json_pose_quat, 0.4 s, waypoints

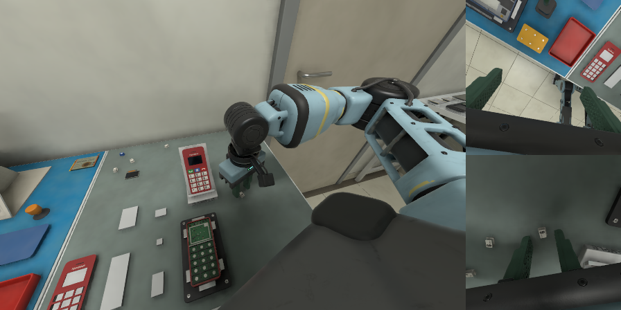R 412 -215 33, -1 0 -100, -12 99 0, 32. L 417 364 213, 0 0 -100, 0 -100 0, 110. Base. Head -35 43. Camera 214 -48 404, 60 -42 -68, -57 -82 0
{"right": {"position": [0.412, -0.215, 0.033], "rotation": [0.003, 0.058, -0.998, 0.000], "gripper": 0.032}, "left": {"position": [0.417, 0.364, 0.213], "rotation": [0.000, 1.000, 0.000, 0.000], "gripper": 0.110}, "base": [0.000, 0.000, 0.000], "head": [-0.609, 0.751]}

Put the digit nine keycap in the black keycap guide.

{"right": {"position": [0.412, -0.216, 0.031], "rotation": [0.002, 0.057, -0.998, 0.000], "gripper": 0.024}, "left": {"position": [0.417, 0.365, 0.213]}, "base": [0.000, -0.001, 0.000]}
